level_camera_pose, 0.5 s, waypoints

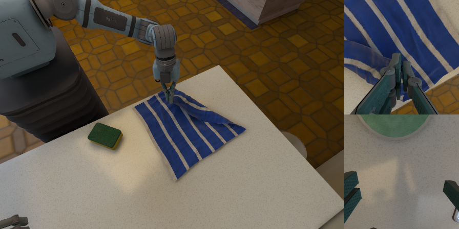R -452 601 -36, 0 100 0, -85 0 -52, 120. L -17 605 420, 5 97 -22, -99 8 9, 1. Camera 678, -1 87 49, 100 1 0
R387650241500600500415500448120 L496651355505597478401508509001

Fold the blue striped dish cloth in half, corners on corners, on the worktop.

L479657351500596472406510533000
